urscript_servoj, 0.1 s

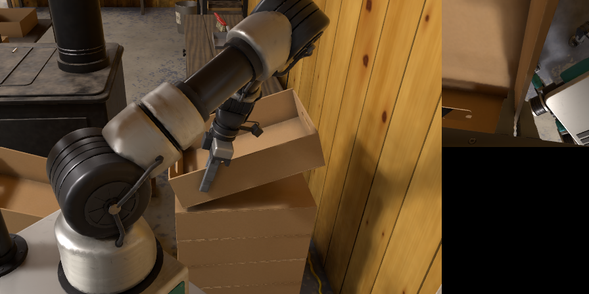R joints 19 59 44 105 -37 41 -93, 436 173 751, -18 20 -96, -71 -70 -1, 5. Torso joints 163. Camera -213 -390 1426, 66 52 -54, 63 -77 3
servoj([0.3336, 1.0290, 0.7625, 1.8376, -0.6458, 0.7082, -1.6162])
rq_move(245)
set_torso([0.163])

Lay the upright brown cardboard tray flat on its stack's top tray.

servoj([0.3915, 1.1042, 0.8034, 1.7869, -0.6075, 0.7546, -1.7029])
rq_move(254)
